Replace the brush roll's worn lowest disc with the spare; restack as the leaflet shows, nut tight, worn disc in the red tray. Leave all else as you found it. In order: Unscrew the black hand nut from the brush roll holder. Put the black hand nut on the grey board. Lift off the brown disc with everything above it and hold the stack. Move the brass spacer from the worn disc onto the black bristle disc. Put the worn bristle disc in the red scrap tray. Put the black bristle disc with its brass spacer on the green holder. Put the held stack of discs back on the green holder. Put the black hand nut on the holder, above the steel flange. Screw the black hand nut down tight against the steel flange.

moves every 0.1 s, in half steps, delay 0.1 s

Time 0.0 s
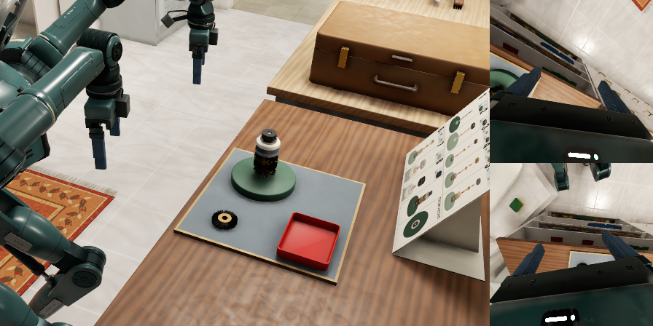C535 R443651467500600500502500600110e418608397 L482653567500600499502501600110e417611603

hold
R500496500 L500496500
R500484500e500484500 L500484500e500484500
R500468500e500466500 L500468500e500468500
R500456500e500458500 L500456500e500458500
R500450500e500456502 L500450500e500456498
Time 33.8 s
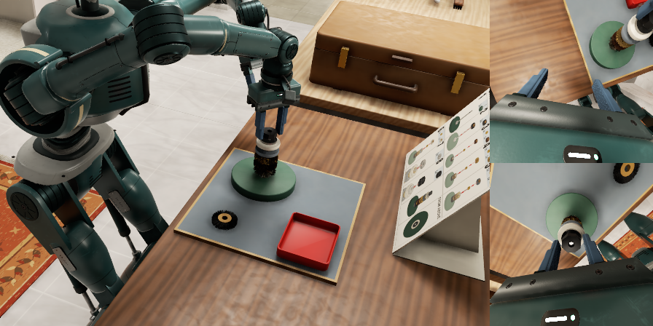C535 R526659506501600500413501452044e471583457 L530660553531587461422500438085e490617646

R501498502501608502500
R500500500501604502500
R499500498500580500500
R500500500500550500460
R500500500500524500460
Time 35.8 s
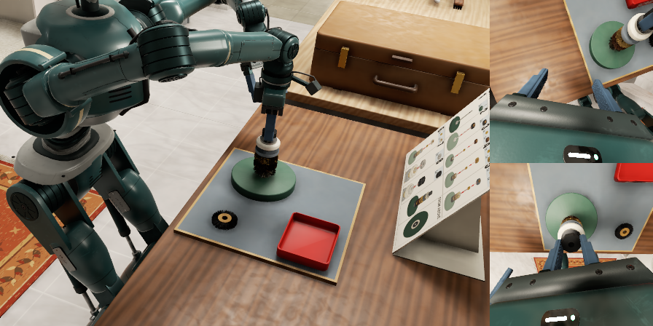C535 R526659506500600500499500400032e474589453 L530660553531587461422500438085e490617646

R500500500499392498500
R500500500499392498500
R500500500500392500500e505514495
R500500500500392500500
R500500500499392498500
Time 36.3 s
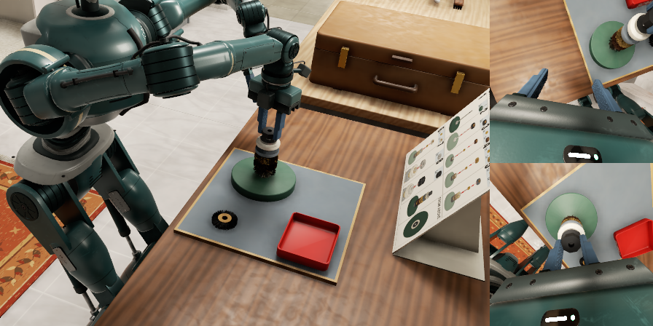C535 R526658506500600500586500448032e476595450 L530660553531587461422500438085e490617646

R500500500499392498500
R500500500499392498500
R500500500499390498500
R500500500500392500500
R500500500500392500500e504510499
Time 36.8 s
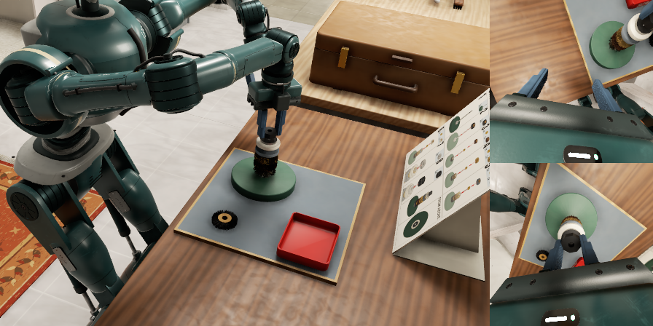C535 R526658506500600500588500548032e477601448 L530660553531587461422500438085e490617646

R500500500499392498500
R500500500499392498500
R500500500500392500500
R500498500500396500500
R500496500500418500500
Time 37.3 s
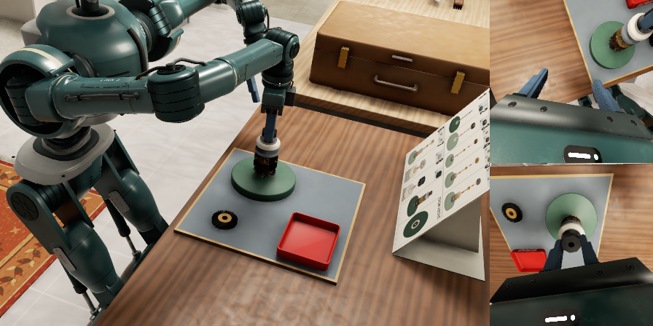C535 R526658506500600500504500600032e479605447 L530660553531587461422500438085e490617646

R500492500500446500500
R500494500500474500500
R500498500500492500500
hold
hold
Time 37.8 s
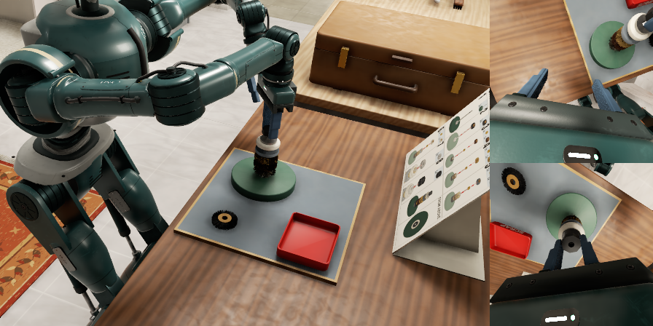C535 R527657506500600500469500595032e479606447 L530660553531587461422500438085e490617646

hold
R500474500
R498448494500504500500 L499500496
R495450474499528498500e484466486 L492508477
R495468452500554500500 L483516455e535472470
R494484433500570500500 L477522432
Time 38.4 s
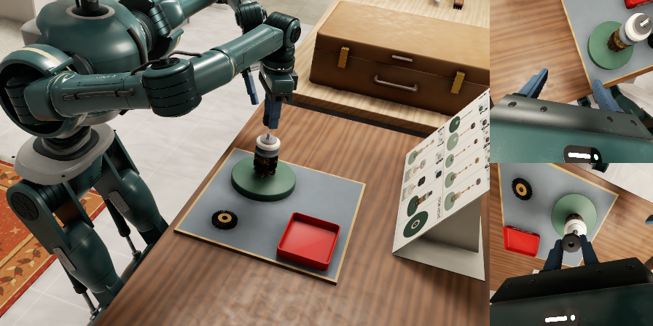C535 R526648502501600500484501599032e477602446 L529661549531587461422499438085e491616644

R492496425500578500500 L472526421
R491500424500582500500 L468530415
R491500424501582502500 L470528413499500498500
R491500424501582502500 L476528413e562474402
R491502424500582500500 L484528419498500501497
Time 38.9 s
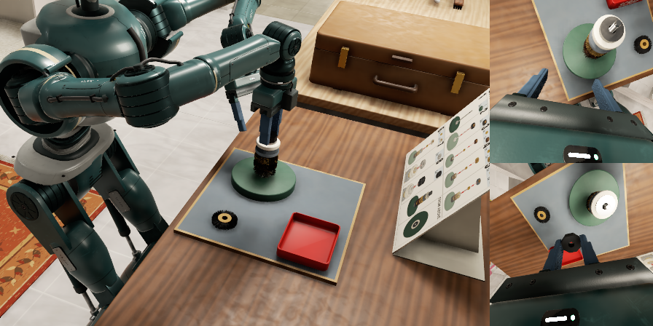C535 R524647481500600500557500582032e469599432 L521669527531587461422500438085e509607625

R492502427500582500500e462492461 L500526432
R491504430500582500500e463492465 L513524442500500500496
R493510438500582500500e468498467 L524524450
R495522443500580500500e474504472 L529522455
R494536448500566500500 L531522460
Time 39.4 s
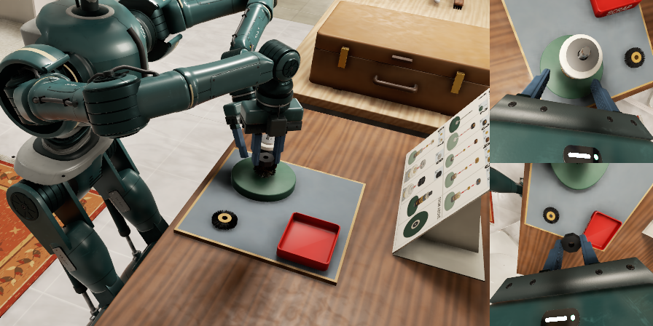C535 R522649462500600500598500517032e459598421 L523676509531587462422500438078e519606603

R495552452500550500500 L528518467
R496574464500526500500 L517510479
R497592476500508500500 L506504492498500501497
R497600488
R499598498e509536495
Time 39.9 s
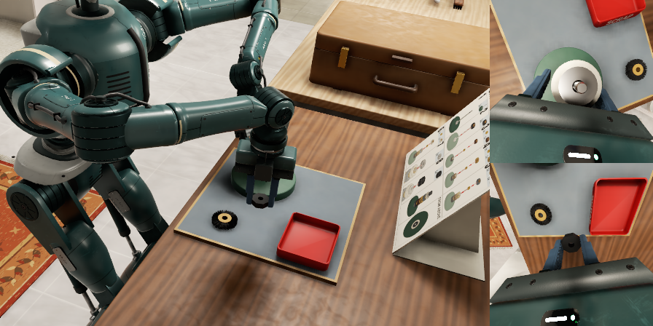C535 R521668452500600500599500486032e455605415 L528679503530587461422499438075e522609596

R500588500
R500572500
R500554500
R500538500
R500520500
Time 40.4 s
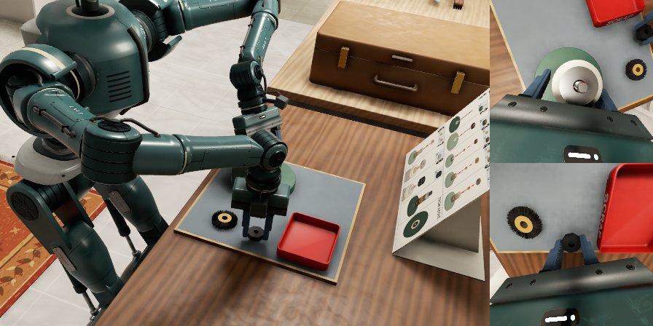C535 R521689452500600500599500487032e457614414 L528679503530587461422499438075e522609596

hold
hold
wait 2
R500504500 L496504501500500500495
R500508500500500500514 L494508502500500500460
L496506501500500500460
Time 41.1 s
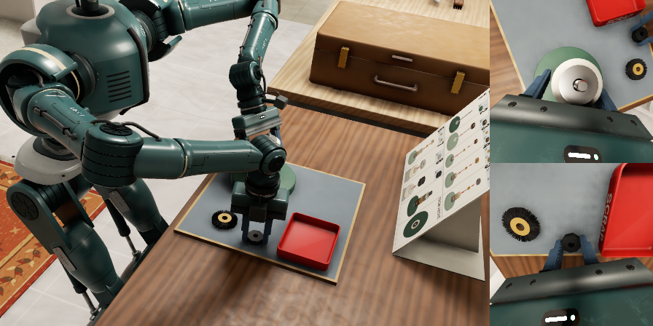C535 R521691452500600500599500487032e458616414 L527680504531587461422499438070e522609596

L498502501500500500460
L498500501500500500460
L500500500500500500490
L500500500500500500490
L500500500500500500490
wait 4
R500474500 L500484500
R500446500499504498500 L500464500
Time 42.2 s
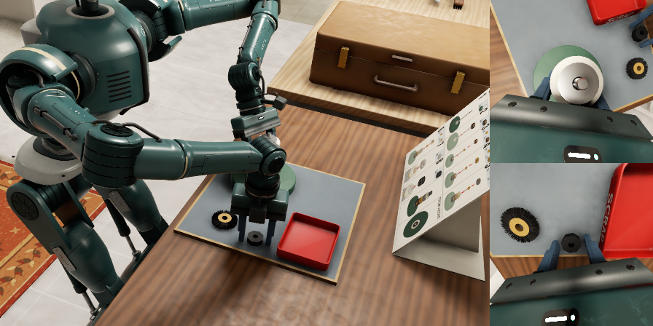C535 R521691452500600500599500487046e458616414 L527680504531587461422499438055e522609596

R503430503506522490500 L498446501
R505426503512542482500 L498438501
R507426502520556476500e451474472 L498432501
R508428506526564474500e444474472 L498428501
R507430511530568475500 L499426502
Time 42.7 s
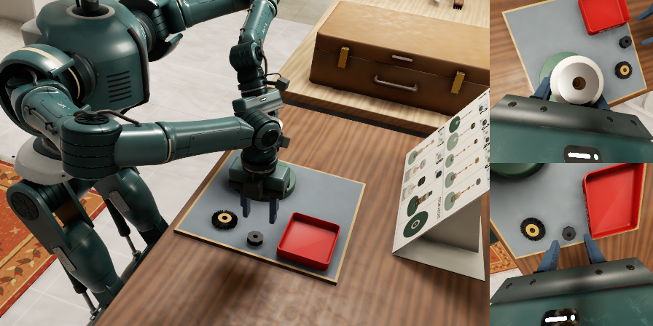C535 R522675452511599505593492465046e450609410 L527668504531587461422499438055e519603598

R508434514535566478500 L500428506
R508442523538562479500 L509442525502500499500e483476530
R510452535537554484500 L517462547e480490549
R509464562522532490500 L522482566e477508568
R507476585508510498500 L525498576
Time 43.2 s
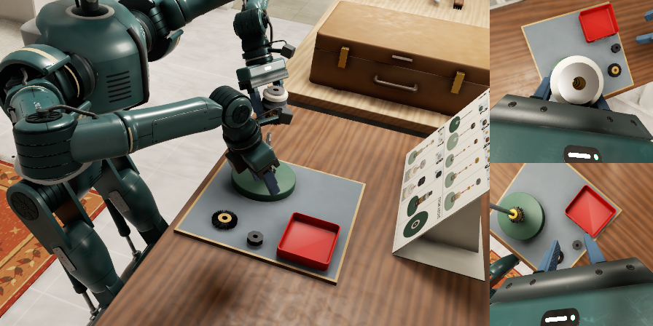C535 R524656458542588521549498413046e438606404 L529650509531587461422500438055e515596606

R508488597 L528506579
R508498597500500500500 L526506578
R506502598 L525504576
R506502598e559474556 L525504574
R508502595 L522504564
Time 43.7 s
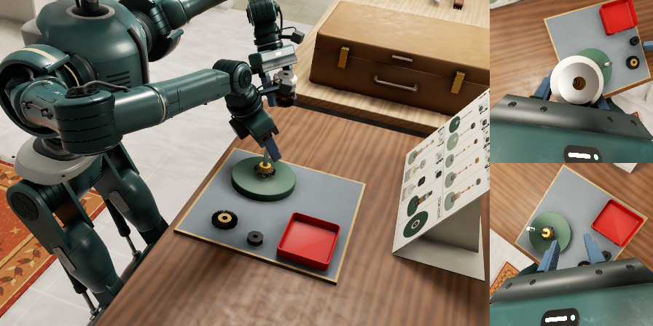C535 R526653484544587522545500410046e452600414 L536650531531587461422500438055e507605626

R506502590 L516502550
R505502571 L509500526
R504502551
R501500527 L500498500
hold
